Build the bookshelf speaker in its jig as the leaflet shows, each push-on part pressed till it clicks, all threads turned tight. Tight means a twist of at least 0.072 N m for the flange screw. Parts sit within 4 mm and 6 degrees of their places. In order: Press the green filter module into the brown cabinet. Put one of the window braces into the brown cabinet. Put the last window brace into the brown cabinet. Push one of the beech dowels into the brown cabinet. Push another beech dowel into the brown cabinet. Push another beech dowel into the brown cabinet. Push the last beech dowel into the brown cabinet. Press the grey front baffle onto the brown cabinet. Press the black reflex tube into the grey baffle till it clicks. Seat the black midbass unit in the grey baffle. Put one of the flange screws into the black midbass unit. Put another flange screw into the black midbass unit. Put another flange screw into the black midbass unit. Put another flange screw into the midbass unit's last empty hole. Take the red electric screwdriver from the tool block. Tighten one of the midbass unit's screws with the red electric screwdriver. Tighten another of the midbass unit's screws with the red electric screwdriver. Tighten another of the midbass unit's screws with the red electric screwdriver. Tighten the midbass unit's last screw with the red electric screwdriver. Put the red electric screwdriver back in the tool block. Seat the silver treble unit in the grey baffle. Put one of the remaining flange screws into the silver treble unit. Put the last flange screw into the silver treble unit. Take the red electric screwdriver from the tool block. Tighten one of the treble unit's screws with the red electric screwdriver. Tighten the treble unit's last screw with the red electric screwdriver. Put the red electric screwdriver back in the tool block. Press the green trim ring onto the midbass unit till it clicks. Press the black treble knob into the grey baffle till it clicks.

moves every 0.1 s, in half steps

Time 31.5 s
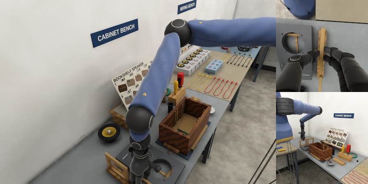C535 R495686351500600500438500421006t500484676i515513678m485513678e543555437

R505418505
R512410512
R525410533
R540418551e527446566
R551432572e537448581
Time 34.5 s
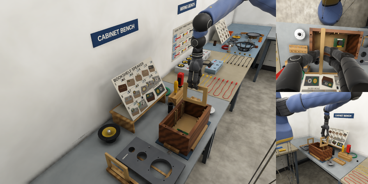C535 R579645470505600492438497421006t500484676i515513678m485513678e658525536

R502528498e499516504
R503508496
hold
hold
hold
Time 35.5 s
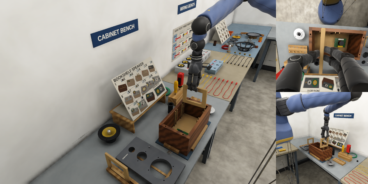C535 R579648470505600493438497421006t500484676i515513678m485513678e657526536

hold
hold
R501504496498500498500
R499512494
R497514495500500498500
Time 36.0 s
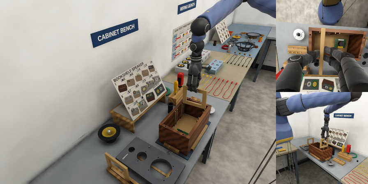C535 R579650470506600492438497421006t500484676i515513678m485513678e656527536

R496510499
R496508501
R496508501
R500512498502500502500
R505518495
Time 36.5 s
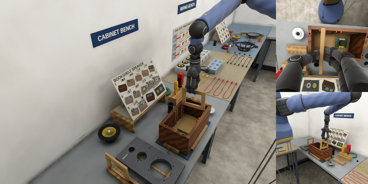C535 R578653470506600493438498421006t500484676i515513678m485513678e654529536

R505512495502500502500t500523489m500481491
hold
R501496496
hold
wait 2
R505516493505500505500
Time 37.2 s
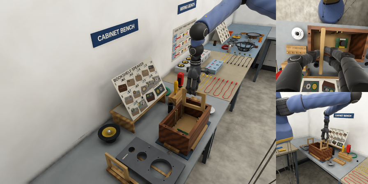C535 R578655470505600493438498421006t500484676i515513678m485513678e654530536

R510536488507500509500e504520503
R512552488507500509500e503528505
R510560491505500507500e497536504
R505572495503500505500e493542505
R503580496e491552505
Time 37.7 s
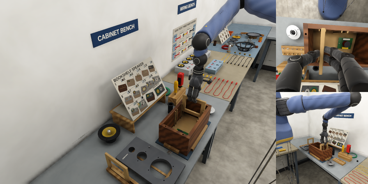C535 R580670469499600498438498421006t500484676i515513678m485513678e651538537

R503572496e499562506
R503556496e507566505
R502536498
R503524496
R501510496
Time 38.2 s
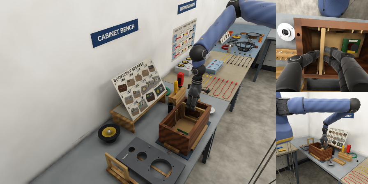C535 R580684469499600498438498421006t500484676i515513678m485513678e649550537

hold
hold
hold
Rt500512495i500490496m500490496
R500500498t500499500i500499500m500499500
Rt500499500i500501500m500501500
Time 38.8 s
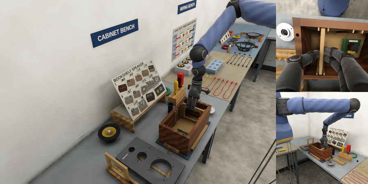C535 R580685468499600498438498421008t500483676i515513678m485513678e649550537

Rt500498500i500503500m500503500
Rt500497500i500504500m500504500
Rt500493500i500510500m500509500
Rt500493500
R503496496t500496500i500506500
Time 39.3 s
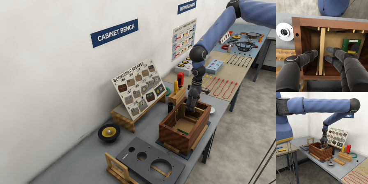C535 R580685469499600498438498421025t500475677i515523679m485522678e649550537

Ri500502500
hold
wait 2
R500470498
R499442496t500497500i500503500m500504500
R492426488t500495500i500505500m500505500
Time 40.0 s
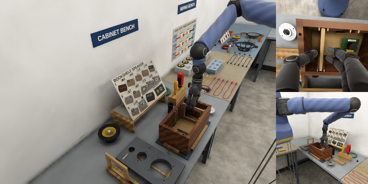C535 R580681469499600498438498421027t500475677i515524679m485524678e651547538

R483428481e492460497
R459440465
R436454448
R420474435
R415486430e389488461
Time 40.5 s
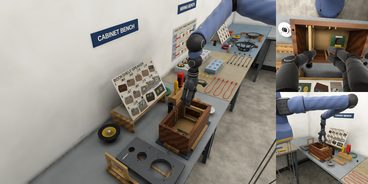C535 R567666459499600498438498421036t500470677i515529679m485528678e636539533

R415494429e388490454
R415496431
R416496431
R417498429500500500500e405504449
R415498429e406502443
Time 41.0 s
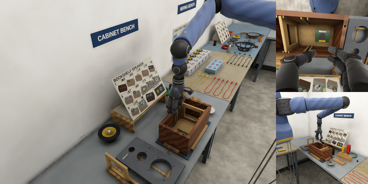C535 R546666442500600498438498421036t500470677i515529679m485528678e606538519

R413498430e411506440
R414498431e417508439
R414498431e421506438
R417498429
R415496429502500502500
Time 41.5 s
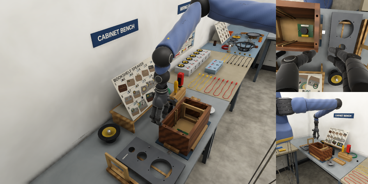C535 R520666422500600498438499421036t500470677i515529679m485528678e582538501

R415498431
R415498431e433508428
R415498431e435504420
R415498431
R415498431
